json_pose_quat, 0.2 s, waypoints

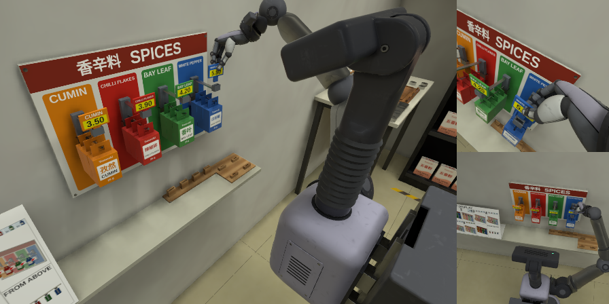R 502 -164 1277, 0 47 -88, 100 7 4, 0, tips 13 33 105, 17 47 105, 3 46 105, -10 44 103. Base. Camera -29 380 1522, 53 -61 -58, -73 -68 4
{"arm": {"position": [0.502, -0.164, 1.277], "rotation": [0.162, -0.656, -0.715, -0.178], "gripper": 0.000, "thumb": [0.013, 0.033, 0.105], "index": [0.017, 0.047, 0.105], "middle": [0.003, 0.046, 0.105], "ring": [-0.010, 0.044, 0.103]}, "base": [0.000, 0.000, 0.000]}

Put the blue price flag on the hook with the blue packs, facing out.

{"arm": {"position": [0.501, -0.164, 1.276], "rotation": [0.161, -0.657, -0.714, -0.178], "gripper": 0.001, "thumb": [0.013, 0.039, 0.103], "index": [0.017, 0.043, 0.104], "middle": [0.004, 0.045, 0.105], "ring": [-0.010, 0.044, 0.102]}}
